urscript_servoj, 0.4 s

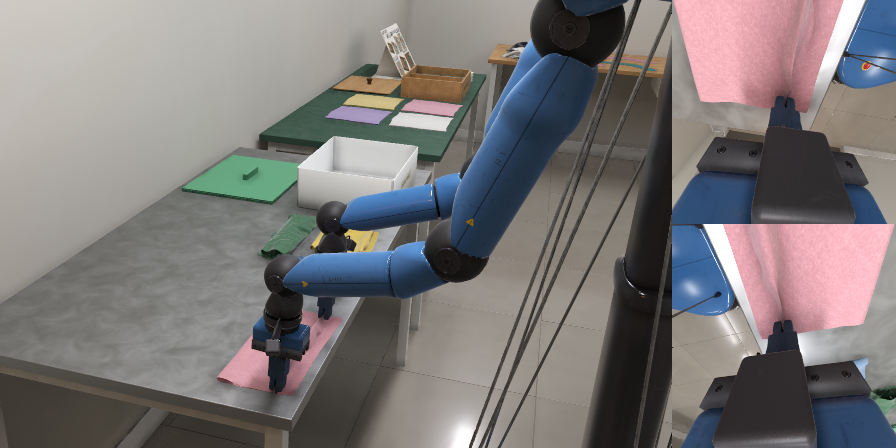R joints -11 12 63 -1 -72 -78, 497 -140 819, 5 0 -100, 100 -3 5, 2. L joints -10 14 61 0 -71 -81, 504 141 819, 6 0 -100, -100 3 -6, 2. Torso joints 841. Base. Camera 117 1211 1612, 24 -89 -38, -96 -28 4
servoj([-0.1840, 0.2178, 1.0956, -0.0107, -1.2615, -1.3547]) # right
rq_move(249) # right
servoj([-0.1770, 0.2380, 1.0649, -0.0072, -1.2461, -1.4187]) # left
rq_move(249) # left
set_torso([0.841])
set_base([0.000, 0.000, 0.0000])

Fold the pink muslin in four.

servoj([-0.1854, 0.2032, 1.1177, -0.0096, -1.2844, -1.3603]) # right
rq_move(177) # right
servoj([-0.1775, 0.2218, 1.0891, -0.0025, -1.2692, -1.4199]) # left
rq_move(175) # left
set_base([0.000, 0.000, -0.0003])
